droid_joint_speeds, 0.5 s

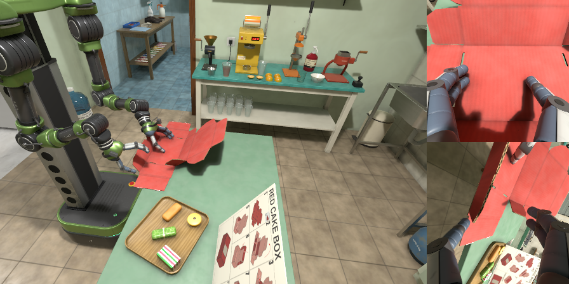R joints 4 -20 136 -4 -99 -35, 443 -212 850, 75 25 -61, 46 45 76, 99, tips 0 -59 146, 12 58 147, -12 57 147. L joints -30 -9 114 23 -56 93, 506 -8 802, 70 0 -72, -7 -100 -7, 100, tips 0 59 146, 12 -58 146, -12 -58 147. Torso joints 547. Base. Camera 831 -905 1534, -7 79 -61, 99 12 4

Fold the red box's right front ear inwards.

[0.10, 0.31, -0.12, 0.36, -0.15, -0.16, 0.21, 0.000, 0.000, 0.000, 0.000, 0.000, 0.000, 0.000, 0.000, 0.000, 0.00, 0.00, 0.00, 0.00, 0.00, 0.00, 0.33, 0.000, 0.000, 0.000, 0.000, 0.000, 0.000, 0.000, 0.000, 0.000, 0.000, 0.000, 0.000, 0.000]
